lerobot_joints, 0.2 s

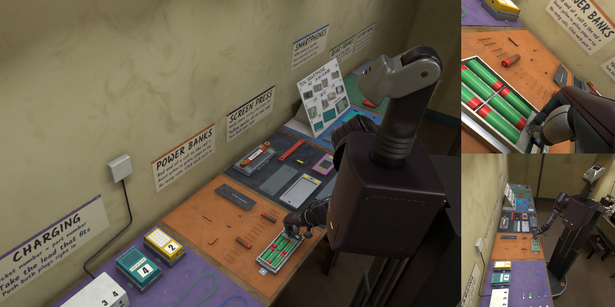R joints -51 28 -6 114 -28 -42 77, 167 -286 862, 0 0 -100, 86 -52 0, 0, tips 12 33 104, 14 40 105, 6 36 57, -8 34 51, -17 33 46. Torso joints 880. Base. Camera 276 568 1885, 10 -78 -62, -99 -15 2
{"j1.pos": -50.6, "j2.pos": 28.0, "j3.pos": -5.7, "j4.pos": 113.8, "j5.pos": -28.0, "j6.pos": -42.3, "j7.pos": 77.3, "grip.pos": 0, "thumb_x.pos": 12.0, "thumb_y.pos": 33.4, "thumb_z.pos": 104.0, "index_x.pos": 14.3, "index_y.pos": 40.4, "index_z.pos": 104.6, "middle_x.pos": 5.6, "middle_y.pos": 36.3, "middle_z.pos": 56.8, "ring_x.pos": -7.9, "ring_y.pos": 33.5, "ring_z.pos": 51.3, "little_x.pos": -17.3, "little_y.pos": 33.4, "little_z.pos": 46.2, "t1.pos": 880.5, "forward.pos": 0.0, "left.pos": 0.0, "turn_left.pos": 0.0}

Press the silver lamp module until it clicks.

{"j1.pos": -53.5, "j2.pos": 29.3, "j3.pos": -4.5, "j4.pos": 119.3, "j5.pos": -26.4, "j6.pos": -45.2, "j7.pos": 76.2, "grip.pos": 1, "thumb_x.pos": 13.0, "thumb_y.pos": 43.4, "thumb_z.pos": 101.0, "index_x.pos": 15.3, "index_y.pos": 32.4, "index_z.pos": 101.5, "middle_x.pos": 5.6, "middle_y.pos": 36.4, "middle_z.pos": 54.6, "ring_x.pos": -7.9, "ring_y.pos": 33.6, "ring_z.pos": 49.9, "little_x.pos": -17.3, "little_y.pos": 32.8, "little_z.pos": 45.2, "t1.pos": 880.5, "forward.pos": 0.0, "left.pos": 0.0, "turn_left.pos": 0.0}
